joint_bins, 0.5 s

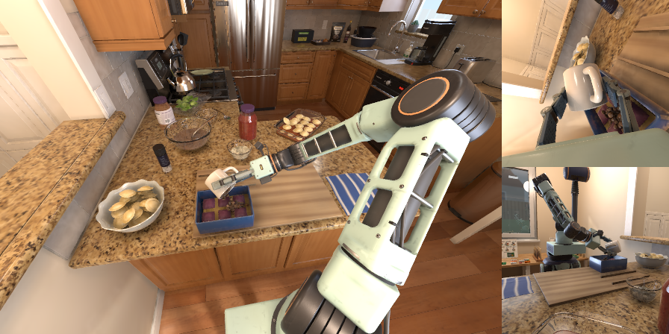R joints 52 47 46 116 43 56 -86, 447 150 1062, -1 93 -36, 65 -27 -71, 76. Torso joints 411. Base. Camera 2 122 1552, 72 -12 -68, -16 -99 0

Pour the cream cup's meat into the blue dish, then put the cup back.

128 139 137 133 135 119 109 122 128 128 128 128
